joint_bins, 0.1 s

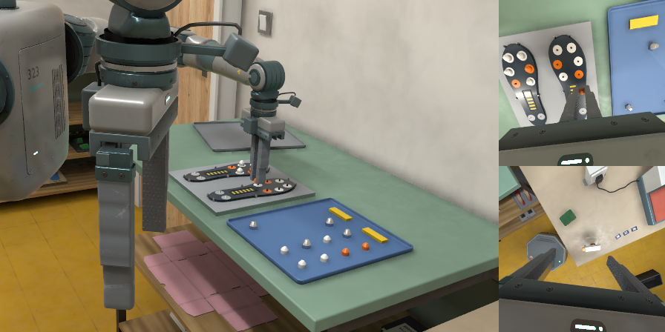R joints 4 125 3 123 -56 78 -152, 393 -455 321, 0 0 -100, 0 -100 0, 128. L joints 72 70 -78 118 -98 88 -98, 493 405 63, 0 0 -100, 57 -82 0, 15. Torso joints 721. Base. Camera 503 -920 595, -2 93 -36, 100 5 7

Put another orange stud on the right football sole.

128 128 128 128 128 128 128 255 126 137 129 127 129 125 118 0 128 128 128 128
